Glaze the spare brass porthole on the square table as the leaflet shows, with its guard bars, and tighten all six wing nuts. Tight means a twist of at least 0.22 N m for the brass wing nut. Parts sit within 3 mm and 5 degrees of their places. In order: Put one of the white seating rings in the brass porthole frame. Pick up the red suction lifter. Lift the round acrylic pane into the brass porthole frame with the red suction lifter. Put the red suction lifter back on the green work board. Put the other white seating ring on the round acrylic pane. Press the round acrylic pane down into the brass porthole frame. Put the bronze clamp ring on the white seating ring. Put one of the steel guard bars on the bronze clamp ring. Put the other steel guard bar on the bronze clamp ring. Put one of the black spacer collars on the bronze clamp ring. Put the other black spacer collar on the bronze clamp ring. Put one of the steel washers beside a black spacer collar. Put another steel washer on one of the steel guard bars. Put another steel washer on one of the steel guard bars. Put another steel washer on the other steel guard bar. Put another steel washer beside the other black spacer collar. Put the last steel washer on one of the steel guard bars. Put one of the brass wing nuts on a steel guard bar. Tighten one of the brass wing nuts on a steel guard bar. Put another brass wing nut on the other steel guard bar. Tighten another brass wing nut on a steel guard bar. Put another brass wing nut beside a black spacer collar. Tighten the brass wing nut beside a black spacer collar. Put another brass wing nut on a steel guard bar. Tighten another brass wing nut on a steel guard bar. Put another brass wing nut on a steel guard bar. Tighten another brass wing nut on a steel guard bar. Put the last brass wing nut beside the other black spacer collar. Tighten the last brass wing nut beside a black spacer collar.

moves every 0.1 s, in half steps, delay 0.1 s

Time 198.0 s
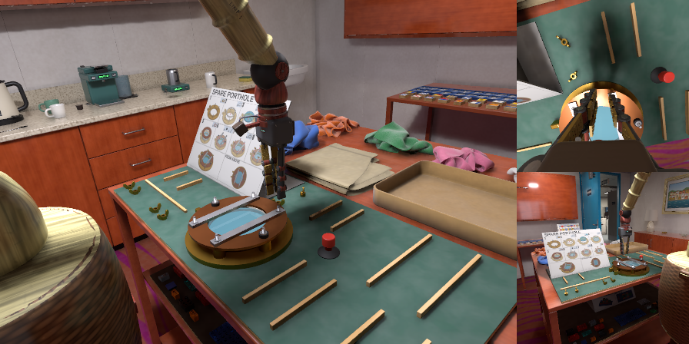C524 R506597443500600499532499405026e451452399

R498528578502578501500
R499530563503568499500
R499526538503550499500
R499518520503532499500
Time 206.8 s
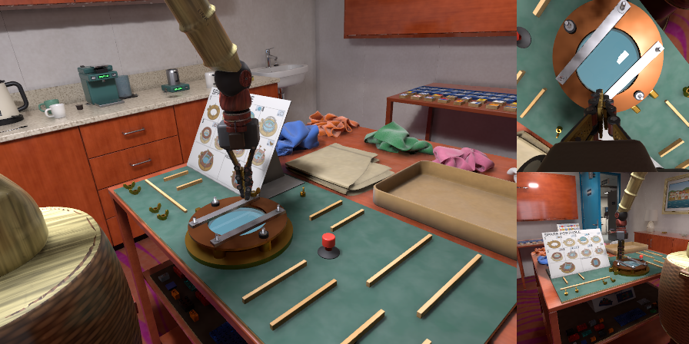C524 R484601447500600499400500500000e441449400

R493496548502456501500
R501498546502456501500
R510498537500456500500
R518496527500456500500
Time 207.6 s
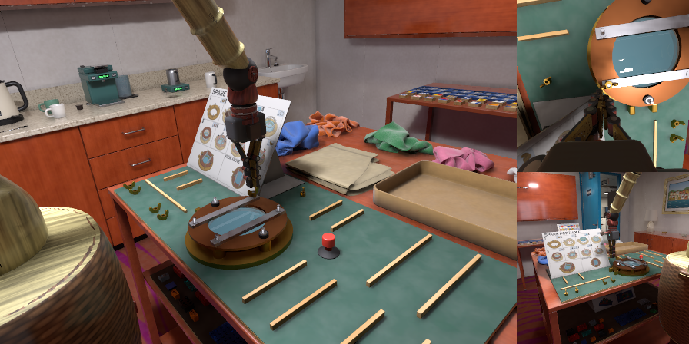C524 R491601459500600500422500438000e445453406

R535496462500456500500
R530496459501456498500
R517496457501456498500
R505496460500456500500
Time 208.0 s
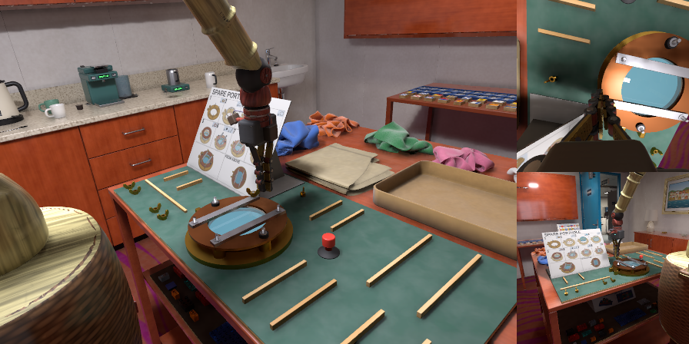C524 R498601451500600501446501416000e448452402

R488498467498456499500
R476498477498456499500
R460498482498456499500
R451498491500456500500
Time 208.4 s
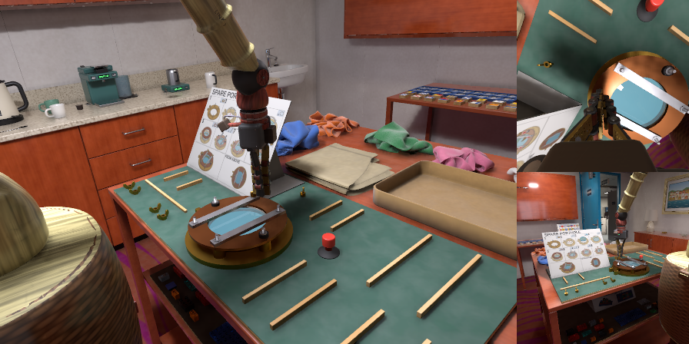C524 R494601446501600501477501403000e445450399

R446498499499456502500
R452496511499456502500
R464496518500456500500
R477498524500456500500
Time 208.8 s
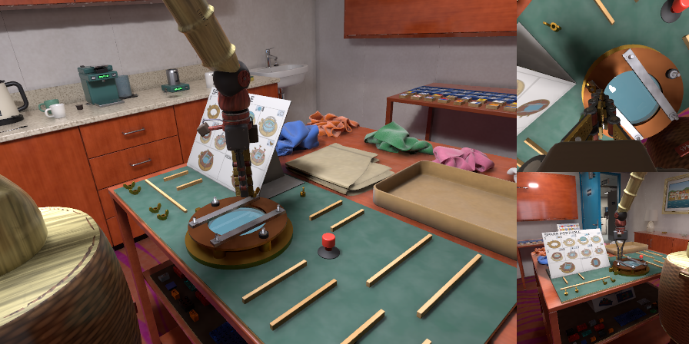C524 R483601448501600500510500400000e441448400

R493498528499456502500
R506498532501456503500
R523496534502456501500
R532496530500456500500
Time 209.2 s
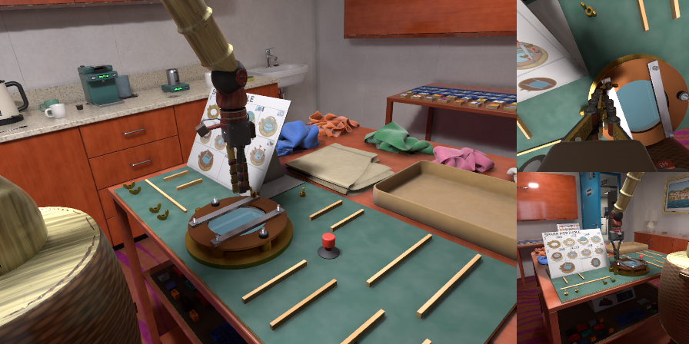C524 R483602454500600500538500408000e441450403

R542496524503456499500
R544498516503456499500
R544496507501456498500
R537496494500456500500
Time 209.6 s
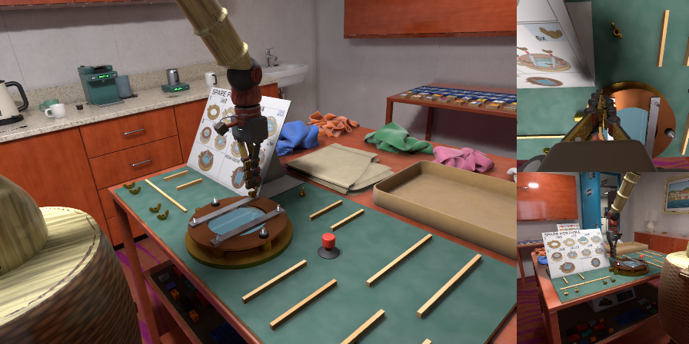C524 R492602459500600500566500425000e445453406

R526496480501456498500
R516496468501456498500
R504496457501456498500
R494498450500456500500
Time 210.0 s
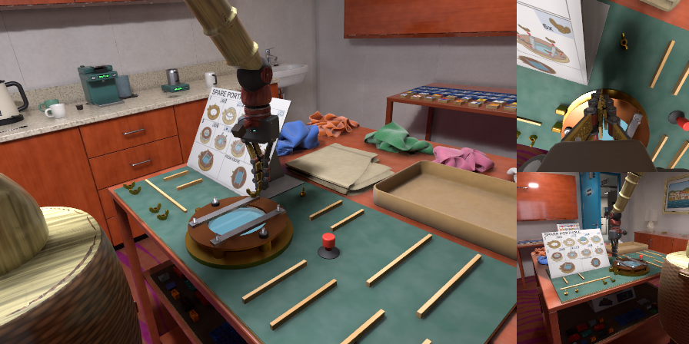C524 R497601454500600501589500455000e448453403

R484498449498456499500
R476498454500454500500
R472496468500456500500
R470498480500456500500
